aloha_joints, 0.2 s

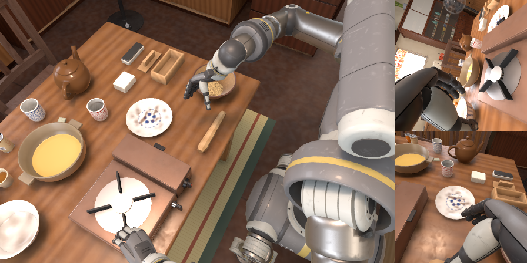R joints 82 39 -70 124 -129 84 -76, 547 -21 225, -15 48 -86, 93 -24 -29, 81, tips 13 -10 103, 18 89 104, 3 90 105, -11 90 102, -24 88 86. L joints -21 49 47 128 72 -52 -40, 476 436 233, 44 24 -86, -77 59 -23, 44, tips 12 -11 105, 18 -68 105, 3 -68 105, -10 -68 102, -23 -70 92. Torso joints 199. Camera 297 447 945, 24 -45 -86, -88 -47 0
[-0.363, 0.858, 0.827, 2.237, 1.250, -0.911, -0.694, 0.54, 0.012, -0.011, 0.105, 0.018, -0.068, 0.105, 0.003, -0.068, 0.105, -0.010, -0.068, 0.102, -0.023, -0.070, 0.092, 1.424, 0.685, -1.218, 2.168, -2.254, 1.459, -1.321, 1.00, 0.013, -0.010, 0.103, 0.018, 0.089, 0.104, 0.003, 0.090, 0.105, -0.011, 0.090, 0.102, -0.024, 0.088, 0.086, 0.199]

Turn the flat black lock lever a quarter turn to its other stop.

[-0.398, 0.782, 0.720, 2.239, 1.248, -0.766, -0.936, 0.55, 0.012, -0.011, 0.105, 0.018, -0.068, 0.105, 0.003, -0.068, 0.105, -0.010, -0.068, 0.102, -0.023, -0.070, 0.092, 1.358, 0.672, -1.205, 2.143, -2.276, 1.387, -1.256, 1.00, 0.013, -0.010, 0.103, 0.018, 0.089, 0.104, 0.003, 0.090, 0.105, -0.011, 0.090, 0.102, -0.024, 0.088, 0.086, 0.199]
